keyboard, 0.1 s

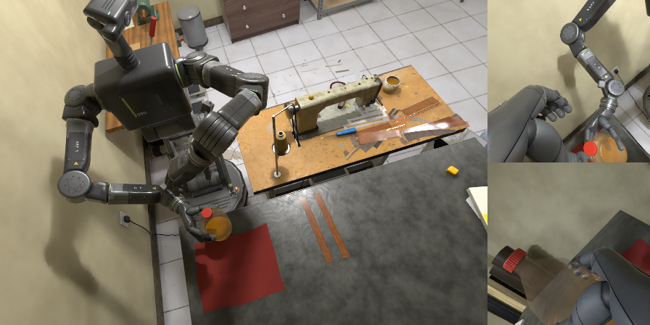R -226 867 272, 100 -3 -8, -8 -1 -100, 91, tips 15 -8 123, 21 100 126, 4 96 126, -13 96 123, -28 98 106. L -223 620 315, 0 100 0, 99 0 12, 62, tips 15 -8 124, 21 -85 125, 4 -85 125, -12 -86 122, -27 -88 109. Camera 1039, -12 86 49, 99 14 0

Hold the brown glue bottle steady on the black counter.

R> f1 w9 q1 x15 L> f4 w8 e8
